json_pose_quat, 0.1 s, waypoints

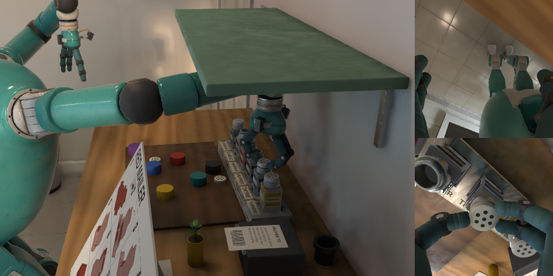R 464 -602 114, -2 2 -100, 25 -97 -2, 25, tips 0 -23 129, 12 19 130, -12 20 130. L 321 197 195, 0 1 -100, 0 -100 -1, 126, tips 0 75 145, 12 -74 147, -12 -74 147. Base. Camera -250 -1317 617, 55 73 -40, 80 -60 0
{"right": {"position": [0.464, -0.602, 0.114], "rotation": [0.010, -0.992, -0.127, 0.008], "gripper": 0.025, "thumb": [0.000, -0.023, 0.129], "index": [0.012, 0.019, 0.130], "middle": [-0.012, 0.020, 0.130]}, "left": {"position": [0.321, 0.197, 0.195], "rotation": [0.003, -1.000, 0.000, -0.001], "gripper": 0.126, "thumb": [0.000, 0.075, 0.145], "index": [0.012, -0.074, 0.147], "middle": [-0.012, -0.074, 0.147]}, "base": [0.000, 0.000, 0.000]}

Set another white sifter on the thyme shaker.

{"right": {"position": [0.464, -0.602, 0.113], "rotation": [-0.010, -0.992, -0.127, 0.006], "gripper": 0.036, "thumb": [0.000, -0.028, 0.129], "index": [0.012, 0.026, 0.130], "middle": [-0.012, 0.026, 0.131]}, "left": {"rotation": [0.000, -1.000, 0.000, 0.000]}}
